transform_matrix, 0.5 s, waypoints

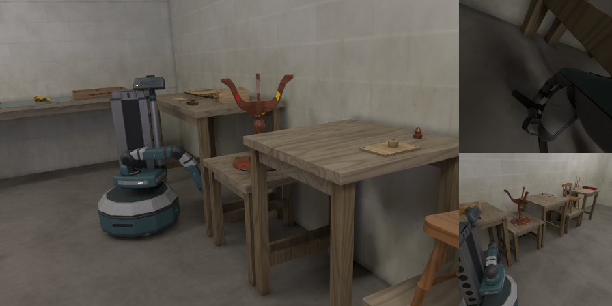R -32 639 36, -18 3 -98, 13 99 0, 6, tips 18 31 107, 18 59 108, 7 45 63. Base. Camera 2305 1121 1154, -95 -18 -26, -17 98 -6
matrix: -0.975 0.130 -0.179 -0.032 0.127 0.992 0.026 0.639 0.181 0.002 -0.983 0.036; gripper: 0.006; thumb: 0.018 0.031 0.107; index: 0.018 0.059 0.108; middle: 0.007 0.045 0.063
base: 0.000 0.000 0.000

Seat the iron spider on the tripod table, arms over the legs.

matrix: -0.975 0.134 -0.175 -0.014 0.131 0.991 0.028 0.514 0.177 0.004 -0.984 0.149; gripper: 0.000; thumb: 0.018 0.033 0.104; index: 0.019 0.053 0.105
